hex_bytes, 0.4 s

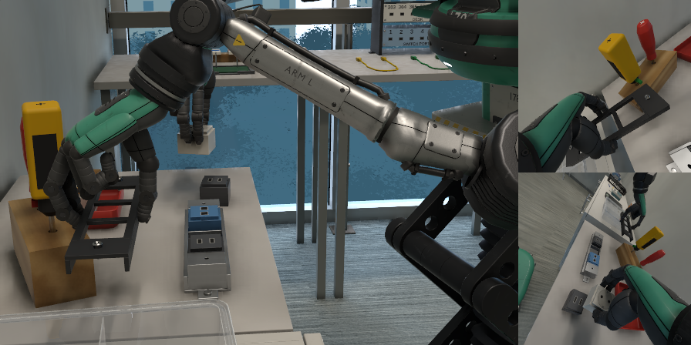R -99 276 1097, -1 100 1, -18 1 -98, 40, tips 15 19 124, 24 73 125, 7 73 125, -10 42 56, -22 42 51. L -158 262 701, 0 100 1, 100 0 9, 51, tips 15 -14 124, 24 -80 125, 7 -80 125, -10 -43 56, -22 -42 51. Base. Camera 394, 0 30 95, 100 1 0

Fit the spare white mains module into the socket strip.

94DBC97A97F380CDFDBC7800800800800800800800800800800800800800800800800800800800800800A02800800800800800800800800800800800800800800800800800800
